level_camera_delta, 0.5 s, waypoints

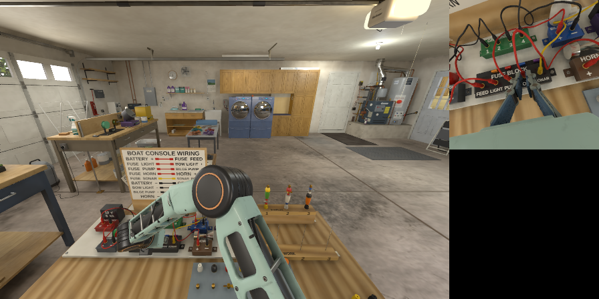R -270 612 521, 0 79 61, 100 0 0, 10. Base. Camera 680, 0 34 94, 100 0 0

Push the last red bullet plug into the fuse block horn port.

R500499500500500500515 B500500500
